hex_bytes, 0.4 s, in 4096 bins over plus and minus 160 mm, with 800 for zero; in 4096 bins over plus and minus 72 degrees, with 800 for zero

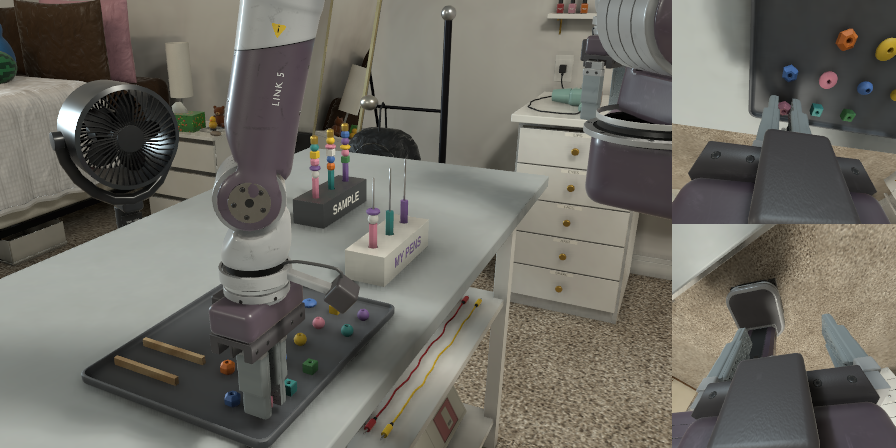R 459 208 1103, 0 100 0, 72 0 69, 94. L -79 399 556, 1 100 0, 47 0 88, 16. Base. Camera 1206, -1 35 94, 100 1 0

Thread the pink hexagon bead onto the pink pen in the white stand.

7FF801800800800800000874B325C7800800800DA1800800800
